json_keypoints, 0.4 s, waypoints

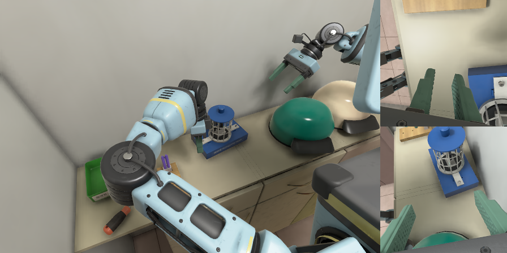R 561 -106 253, 0 72 -70, 100 0 0, 80. L 485 246 136, -21 1 -98, 94 -27 -20, 24. Base. Camera 56 400 690, 68 -20 -71, -34 -94 -6
{"right": {"points": [560.3, -192.2, 336.4, 511.0, -106.0, 252.7, 610.6, -106.2, 253.0]}, "left": {"points": [509.7, 245.0, 253.1, 505.5, 239.9, 131.2, 463.7, 251.7, 140.2]}, "base": [0.0, 0.0, 0.000]}

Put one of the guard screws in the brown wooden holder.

{"right": {"points": [560.4, -192.3, 336.3, 511.1, -106.1, 252.5, 610.6, -106.3, 252.9]}, "left": {"points": [520.3, 243.3, 242.9, 527.6, 216.3, 124.5, 505.7, 250.0, 122.3]}}
